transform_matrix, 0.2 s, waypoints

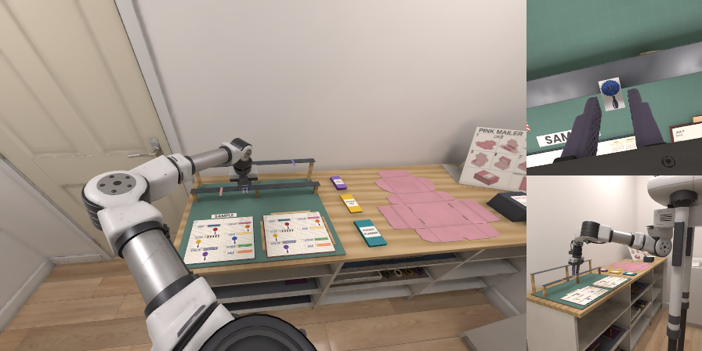R 831 35 949, 20 -1 -98, 2 -100 1, 29. Base. Camera 255 -6 1477, 78 -5 -63, -7 -100 0
matrix: 0.979 0.021 0.202 0.831 0.023 -1.000 -0.005 0.035 0.202 0.010 -0.979 0.949; gripper: 0.029
base: 0.000 0.000 0.000

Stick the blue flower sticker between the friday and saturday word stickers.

matrix: 0.979 0.022 0.202 0.832 0.023 -1.000 -0.005 0.037 0.201 0.009 -0.979 0.937; gripper: 0.026
